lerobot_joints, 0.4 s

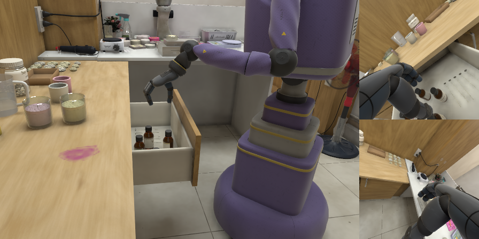R joints 119 0 -94 107 -105 90 -73, 407 78 550, 0 0 -100, 100 0 0, 83, tips 17 -11 104, 26 92 107, 7 92 107. L joints -15 20 21 110 0 -68 45, 339 514 198, 1 1 -100, -60 -80 -2, 54, tips 16 -5 106, 26 -75 107, 7 -75 107. Torso joints 339. Camera -223 1226 544, 50 -76 -42, -82 -57 4
{"right_j1.pos": 118.7, "right_j2.pos": -0.3, "right_j3.pos": -94.4, "right_j4.pos": 106.6, "right_j5.pos": -105.0, "right_j6.pos": 90.0, "right_j7.pos": -72.5, "right_grip.pos": 100, "right_thumb_x.pos": 16.7, "right_thumb_y.pos": -10.8, "right_thumb_z.pos": 104.2, "right_index_x.pos": 26.3, "right_index_y.pos": 91.8, "right_index_z.pos": 106.6, "right_middle_x.pos": 7.2, "right_middle_y.pos": 91.8, "right_middle_z.pos": 106.6, "left_j1.pos": -15.0, "left_j2.pos": 20.0, "left_j3.pos": 21.5, "left_j4.pos": 110.4, "left_j5.pos": -0.5, "left_j6.pos": -67.7, "left_j7.pos": 45.0, "left_grip.pos": 65, "left_thumb_x.pos": 16.2, "left_thumb_y.pos": -5.4, "left_thumb_z.pos": 105.8, "left_index_x.pos": 26.3, "left_index_y.pos": -74.9, "left_index_z.pos": 106.7, "left_middle_x.pos": 7.2, "left_middle_y.pos": -74.9, "left_middle_z.pos": 106.7, "t1.pos": 339.1}

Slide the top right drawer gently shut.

{"right_j1.pos": 118.7, "right_j2.pos": -0.3, "right_j3.pos": -94.4, "right_j4.pos": 106.6, "right_j5.pos": -105.0, "right_j6.pos": 90.0, "right_j7.pos": -72.5, "right_grip.pos": 100, "right_thumb_x.pos": 16.7, "right_thumb_y.pos": -10.8, "right_thumb_z.pos": 104.2, "right_index_x.pos": 26.3, "right_index_y.pos": 91.7, "right_index_z.pos": 106.6, "right_middle_x.pos": 7.2, "right_middle_y.pos": 91.7, "right_middle_z.pos": 106.6, "left_j1.pos": -31.9, "left_j2.pos": 12.0, "left_j3.pos": 17.7, "left_j4.pos": 127.5, "left_j5.pos": -12.5, "left_j6.pos": -61.6, "left_j7.pos": 51.0, "left_grip.pos": 65, "left_thumb_x.pos": 16.3, "left_thumb_y.pos": -5.4, "left_thumb_z.pos": 105.8, "left_index_x.pos": 26.3, "left_index_y.pos": -75.0, "left_index_z.pos": 106.7, "left_middle_x.pos": 7.2, "left_middle_y.pos": -75.3, "left_middle_z.pos": 106.7, "t1.pos": 339.1}
